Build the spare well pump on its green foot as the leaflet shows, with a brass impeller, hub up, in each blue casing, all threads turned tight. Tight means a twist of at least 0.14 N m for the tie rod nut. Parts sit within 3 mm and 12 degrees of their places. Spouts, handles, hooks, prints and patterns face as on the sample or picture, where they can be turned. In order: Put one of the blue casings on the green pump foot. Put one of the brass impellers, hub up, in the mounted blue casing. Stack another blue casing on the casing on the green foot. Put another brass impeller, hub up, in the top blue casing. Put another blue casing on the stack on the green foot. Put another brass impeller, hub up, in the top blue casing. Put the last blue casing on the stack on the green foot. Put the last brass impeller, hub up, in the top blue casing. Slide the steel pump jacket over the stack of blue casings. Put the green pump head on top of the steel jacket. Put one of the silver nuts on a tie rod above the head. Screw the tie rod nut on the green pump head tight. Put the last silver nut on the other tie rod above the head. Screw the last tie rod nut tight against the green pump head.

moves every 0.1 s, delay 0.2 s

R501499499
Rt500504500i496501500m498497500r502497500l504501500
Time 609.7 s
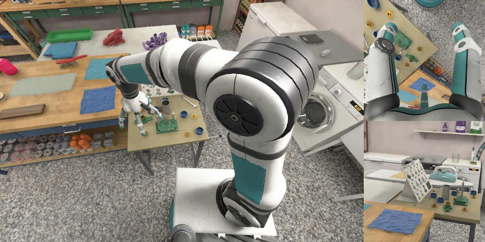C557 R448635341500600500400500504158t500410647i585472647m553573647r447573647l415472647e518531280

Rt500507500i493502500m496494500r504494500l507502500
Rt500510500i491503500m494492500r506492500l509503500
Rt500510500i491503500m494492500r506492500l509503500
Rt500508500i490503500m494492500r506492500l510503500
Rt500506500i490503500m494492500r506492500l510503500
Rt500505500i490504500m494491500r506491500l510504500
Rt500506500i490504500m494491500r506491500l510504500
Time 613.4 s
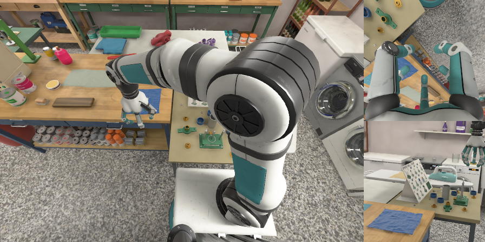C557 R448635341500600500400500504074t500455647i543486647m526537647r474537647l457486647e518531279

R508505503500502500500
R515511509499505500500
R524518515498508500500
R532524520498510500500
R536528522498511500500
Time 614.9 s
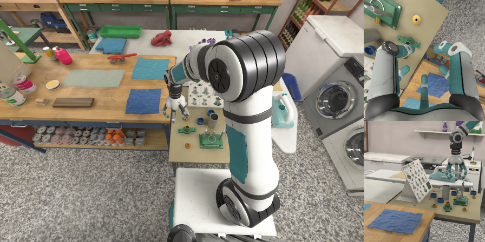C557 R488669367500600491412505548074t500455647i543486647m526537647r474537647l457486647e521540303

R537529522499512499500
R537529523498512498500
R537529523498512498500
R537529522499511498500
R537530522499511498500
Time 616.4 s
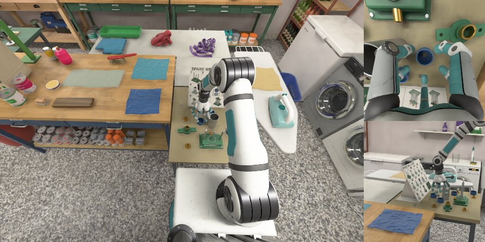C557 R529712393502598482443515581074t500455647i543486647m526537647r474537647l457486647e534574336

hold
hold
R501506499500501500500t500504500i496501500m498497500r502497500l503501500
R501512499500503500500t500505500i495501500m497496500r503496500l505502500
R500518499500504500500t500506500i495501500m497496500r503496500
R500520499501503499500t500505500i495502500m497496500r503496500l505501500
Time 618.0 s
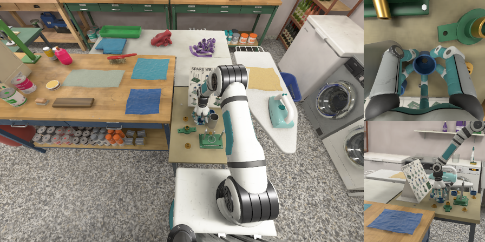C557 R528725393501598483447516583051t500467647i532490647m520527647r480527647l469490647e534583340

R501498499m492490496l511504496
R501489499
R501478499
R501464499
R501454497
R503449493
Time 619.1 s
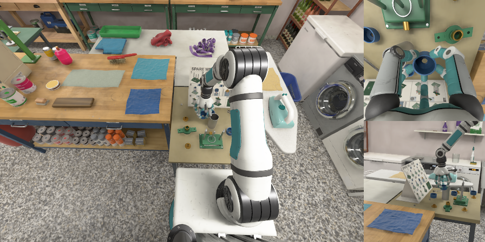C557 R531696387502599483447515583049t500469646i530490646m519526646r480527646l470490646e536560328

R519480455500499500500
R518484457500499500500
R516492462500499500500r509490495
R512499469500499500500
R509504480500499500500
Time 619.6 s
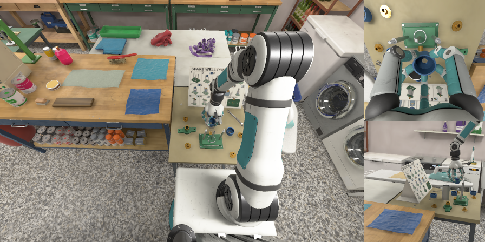C557 R540685365502599485445513583049t500469646i530490646m519526646r480527646l470490646e540543311

R505506488
R503505494
hold
hold
hold
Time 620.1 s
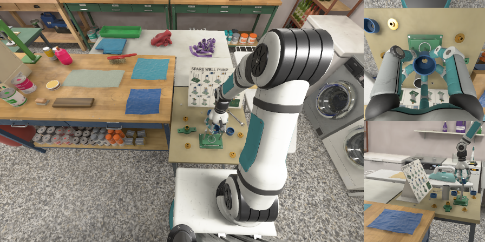C557 R544686355502599485444513582049t500469646i530490646m519526646r481527646l470490646e542540307

R501503498499500500500
R502506497498500500500
R502509498498500500500
R501509499
R500511499
R501513499
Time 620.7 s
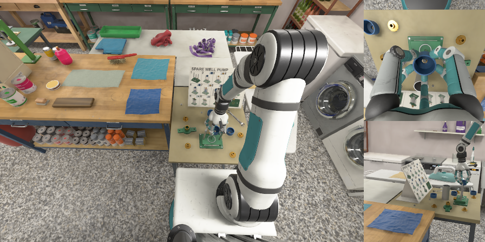C557 R544689354502599483444515582049t500469646i530490646m519526646r481527646l470490646e542542310

R501518499
R501521499
R501523499
R501523499
R501523498
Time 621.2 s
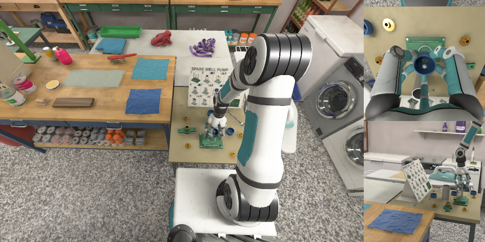C557 R544698354502598482444516582049t500469646i530490646m519526646r481527646l470490646e542547316

R500523499
R500522499
R501521499
R501516499
R501511498
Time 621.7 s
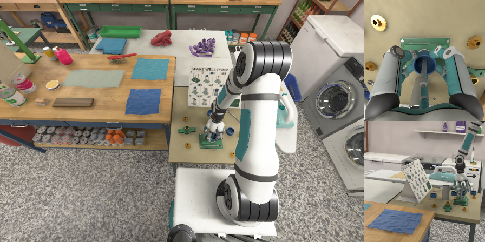C557 R544711354502598482444516582049t500469646i530490646m519526646r481527646l470490646e542555324

R501505498i488505495m491490495r509490495l511503496
hold
hold
R501499499500500500500
hold
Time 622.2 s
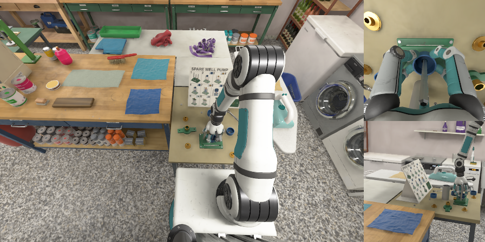C557 R544716354502598483444515582049t500469646i530491646m519526646r481527646l470490646e543559328

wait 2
R500501499t500508497i490504496m493491496r508492496l509503497
R500502499t500503499i496502499m497496499r503497499l504501499
Rt500499500i501500500m500501500r500500501l499500500
Rr500501500
Rt500499500m500501500r500501500l499500500
Ri501500500m500501500r500501500l499500500
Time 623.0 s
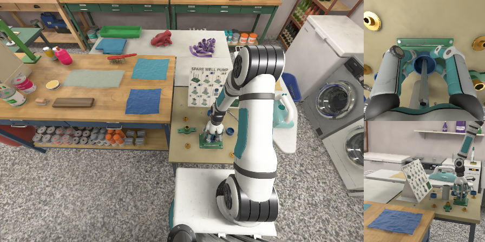C557 R544716355501598483444515582050t500468647i531490647m520527647r480527647l469490646e543559328

R501500498t500498500i502499500m501502500r499502500l498499500
Rt500494500i506498500m504505500r496505500l494498500
Rt500491500i508497500m506507500r494508500l491497500
R500499499501499499500t500491500i508497500m505506500l492497500
Rr497503500
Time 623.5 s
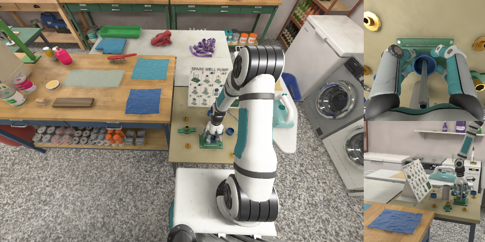C557 R544716354501598482445515582057t500464647i534489647m521530647r478530647l466489646e543560328

Rr499501500
R501498498t500503500i498501500m499498500r501498500l501501500
R501490498t500507500i494502500m496495500r504495500l505502500
R500481498t500510500i490503500m494492500r505493500l508503500
R500472499t500510500i489503500m493491500r506491500l510503500
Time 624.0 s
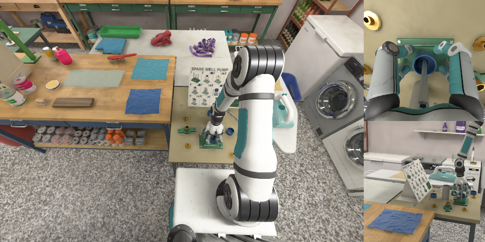C557 R544716354502598483444515582072t500456647i542487647m526535647r474536647l459486646e542559328

R501467499t500506500i495501500m496494500r506491500l510503500
R501464500500500500500t500506500i495502500m497496500r503496500l504501500
R501464499i496501500m498497500r503497500l504502500
R500463499t500504499i495502498m497496498r503496498l503501499
R498462498t500501500i498500500m499499500r501499500l501500500
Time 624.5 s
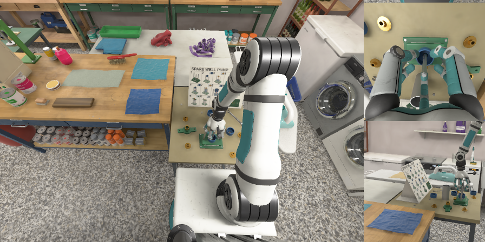C557 R544704354502599483444515581048t500468647i531490647m519526647r481525647l470490646e542549318

R487462496502501500500m500499500l501500500
R474467493503502500500i500500501m500500501
R461481489504502501500
R453497487506502501500
R452510488506502501500
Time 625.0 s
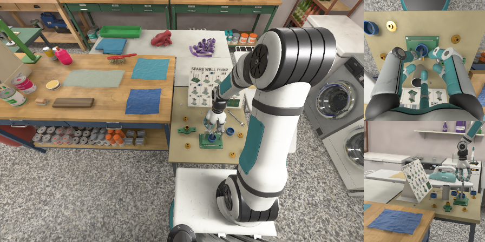C557 R540684353502599485445514582041t500472647i527491647m517523646r483523647l472491646e539537303

R455520488505502501500
R462531490505502501500
R470540492504502502500
R477543494503502502500
R482543495503501501500
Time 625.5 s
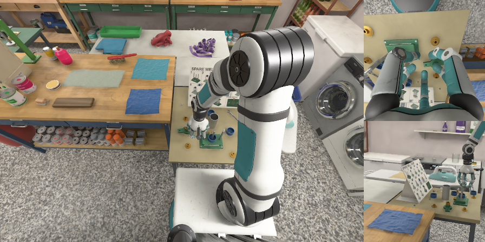C557 R514689348502600495448505585041t500472647i527491647m517523647r483524647l473491646e528538302

R487538496
R492531496501501501500
R496522498501501501500
R499514498
R500506499
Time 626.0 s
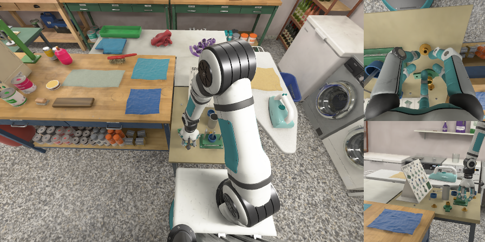C557 R505710346501600499450501587041t500472647i527491647m517523647r483524647l473491646e518551316

R500502499
hold
hold
hold
R501505500501502501500t500504500i496501500m498497500r502497500l502501501
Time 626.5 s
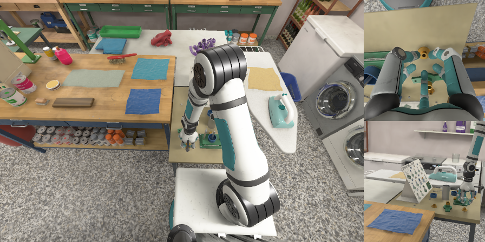C557 R504715345500600500450501587041t500472647i527491647m517523647r483524647l473491646e516554318

R502512500501504501500t500506500i495502500m497496500r503496500l504501501
R502518499500505500500i495502500m497495500r503495500l504502500
R501519500500504500500t500506500i494502500m496495500r503495500l506502500
R501517499500503500500t500505500i494502500m496495500r503495500l506502500
R501514499t500506500i494502500m496495500r504495500l505502500
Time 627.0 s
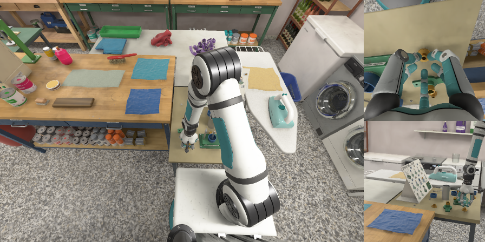C557 R504720346500600500455500589031t500477647i522493647m514519647r486520647l476492647e515558322

R501510499t500506499i494502499m496495499r504495499l506502499
R501506498t500506499i494502499m496495499r504495499l506502499
R501502499t500499500i494502500m497495500r504495500l505502500
Rt500501499i498500499m499498499r502498499l502500499
Rt500505497i494502496m496494496r504494496l506502496
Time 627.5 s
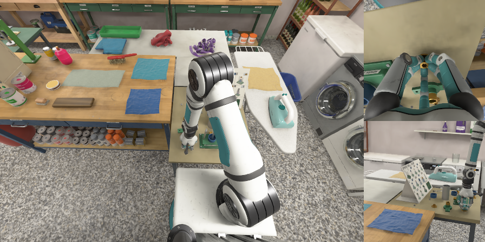C557 R504726346500600500457500590016t500485647i515495647m509513647r490514647l484495647e513564326

Rt500509496i490503493m493491493r507491493l510503494
Rt500510495i488504493m493490493r507490493l512504493
hold
R501498499
R502489499501501500500i490503494l511502494
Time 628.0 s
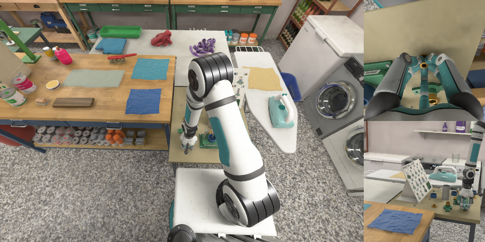C557 R504727346500600500457500590014t500485646i513496646m509512646r491513647l484495646e513564326

R504477500
R510464501500503500500
R517454502500505500500
R522449504500507500500
R524449504500508500500
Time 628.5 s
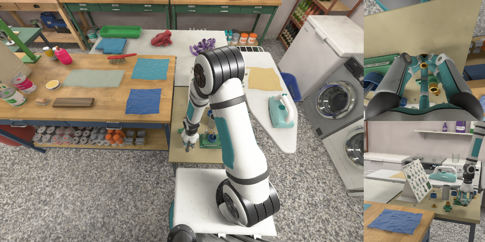C557 R507715346500600501460499592014t500485646i513495646m509511646r491513646l484495646e517557321

R525450504499509500500
R526451505499509500500
R530454506500510500500
R536460507500512500500m492492494r506490493l512502494
R543477508499514500500
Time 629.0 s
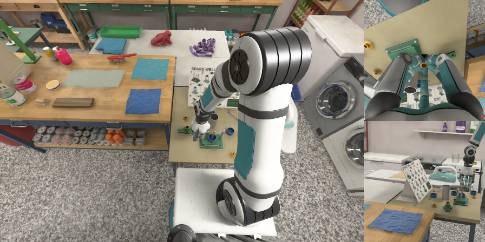C557 R518691349499600500473499596014t500485646i513495646m509511646r491513646l484495646e530538303

R546494510500516499500
R540509509500514499500
R529517506500510499500
R518518503500506500500
R509513501
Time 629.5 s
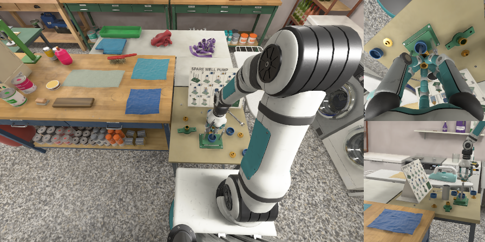C557 R540683354499600500499500600014t500485646i513496646m508512646r490512646l484495646e541534297

R504507499500501499500
hold
hold
hold
R501504500499500500500
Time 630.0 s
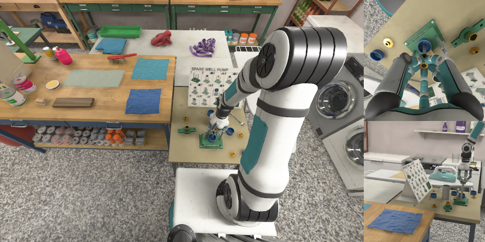C557 R544688354500600500504500600014t500485646i513496646m508512646r490512646l484495646e543538303

R501508500498500500500
R501509499
R501509498
R501511498
R501514499
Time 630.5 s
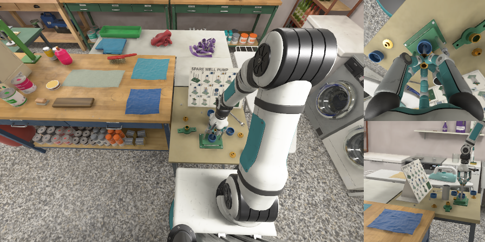C557 R544691355500600498504502600014t500485646i513496646m508512646r490512646l484495646e543539306

R502516500
R502515500
R501515499
R501515499i490502494m494492494r505490494l512502493
R502516499
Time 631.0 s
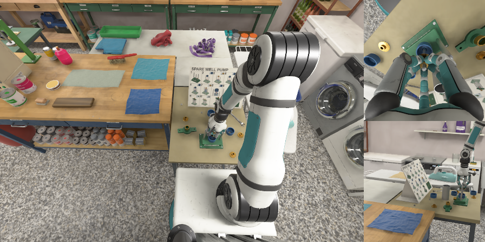C557 R544700355500600498504502600014t500485646i513496646m508512646r491512646l484495646e543544313

R502516499
R501516499
R501515499
R501513499
R501510499
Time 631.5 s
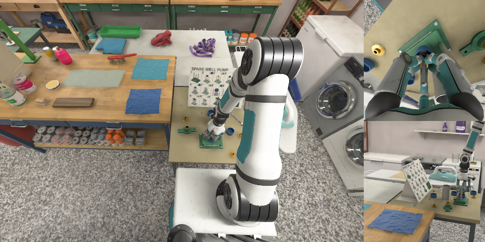C557 R544709354500600498504502600014t500485646i514496646m509512646r490512646l485495646e543550319

R501505499
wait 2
Rt500507496i492501496m495494496r504493496l509501495
Rt500502499i497500499m498498499r501498499l503501499
Rt500499500i501500500m500501500r500501500l499500500
hold
Rt500499500m500501500r499500500
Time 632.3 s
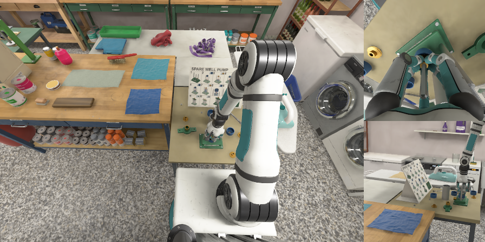C557 R544712354500600498504502600016t500484647i514495646m509512646r490513646l484494646e543553323

Ri501500500m501501500r499500500l499500500
Rt500497499i503499499m502502499r498502499l497499499
Rt500497499i503499499l496498499
Rt500498500i503499500r499502500
Ri503499500
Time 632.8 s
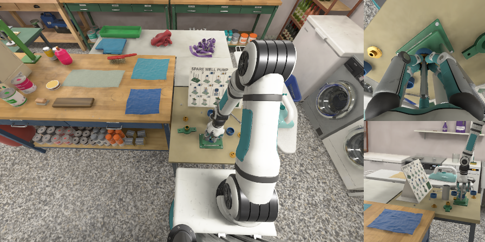C557 R544712354500600498504502600020t500481646i516495646m510514646r489514646l482494646e543553323

R501493500t500496501i507498501m503504501r498504501l494498501
R501484499t500491500i511496500m505507501r495508501l490497501
R501475499t500489500i515495500m507510501r494509500l488497501
R501470499t500489500i514495500m507510500r493510500l488497500
R501468499t500489500m507510500r493510500l490497500
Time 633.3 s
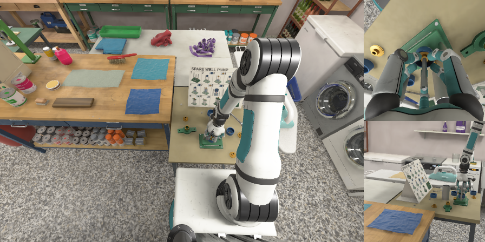C557 R544708354500600498504502600034t500474647i526492646m514519646r485520646l473491646e543551320

R501467499t500489500i508498501m507510500r493510500l491497500
R502464500t500489500i508498501m507510501r493509501l491497501
R504462501m505507500r495507500
R516467506500499500500r497504500l497499500
R532477514500498500500
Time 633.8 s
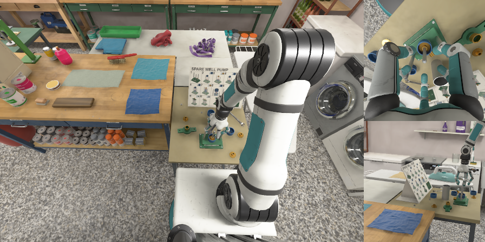C557 R544690355500600498504502600070t500457647i541487647m525534647r475534647l458486647e543540307

R543493519500497500500
R546508521500497500500
R542523519501497500500
R536534517501497500500
R531539514501497499500
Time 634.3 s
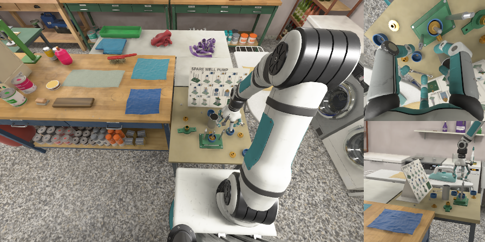C557 R562686363500600499499501600075t500454647i543486647m527537646r473537647l457486646e550539305

R529539513501498499500
R524536510501498499500
R517532507
R510524504501499500500
R505516501
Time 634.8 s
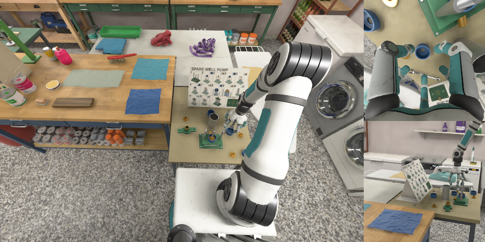C557 R577706370500600499495501600075t500454647i543486647m527537646r473537647l457486646e561554320

R502509500
R500504499
hold
hold
hold
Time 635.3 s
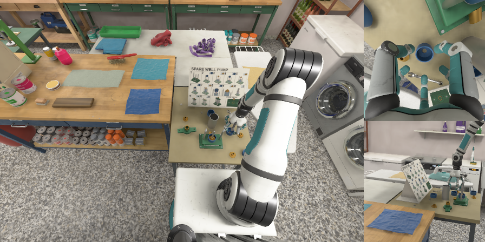C557 R580712371500600500494500600075t500454647i543486647m527537646r473537647l457486646e564560325

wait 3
R499499499
hold
hold
R500501499i499500500
R500506499t500504500i496501500m498497500r502497500l503501500
R500512499t500505500i495502500m497496500r503496500l505502500
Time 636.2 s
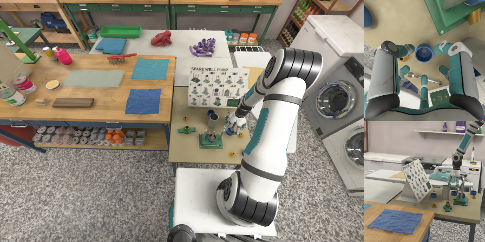C557 R579712371500600500494500600075t500454647i543486647m527537646r473537647l457486646e564560325

R500517499t500505500i495502500r503496500
R500520499t500505500i495502500m497496500r503496500l504502500
R500517499t500505500i495501500m497496500r503496500l504501500
R500514499t500505500i495501500r503496500l505501500
R500510499t500505500i495501500m497496500r503496500
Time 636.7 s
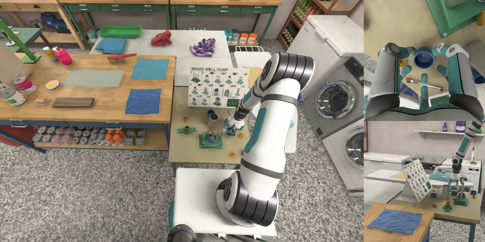C557 R579721371500600500494500600063t500461647i537488647m523532646r477532647l462488646e565565328

R500506499t500505500i495502500r503496500l504501500
R500503499t500505500i495502500m497497500r503496500l504502500
Rt500501500i495502500m497496500r501500500l504502500
Rt500499500i499500500l500501500
Rt500503499i496501498m499498499r502496499l503501499
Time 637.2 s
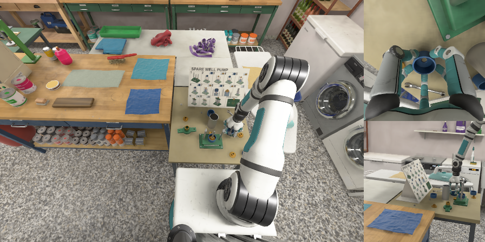C557 R579725371500600500494500600051t500468647i531490647m520528646r480528647l467489647e565569330

Rt500507498i492503496m496494497r505492497l508502497
Rt500510496i487504494m493491495r508489495l513504495
R500497499i487504495m493490495r508488495l513504495
R500488499
R499477498
R494464496r508489495
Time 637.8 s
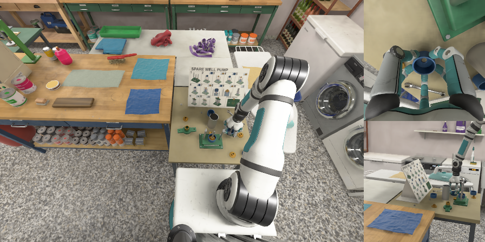C557 R579725371500600500494500600048t500469646i529491646m519526646r481527646l468490646e565569330

R488454493500501500500t500509497
R483450491500502500500
R479450488500502500500
R477450488
R477451488500502500500
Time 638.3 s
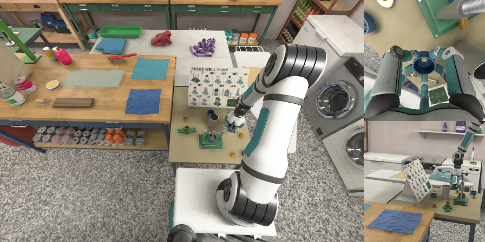C557 R574705369500600500496500600048t500469646i529491646m519526646r481527646l468490646e560554320

R474454486
R469460483500502501500
R462476481499503501500
R459493479499504501500
R466508483
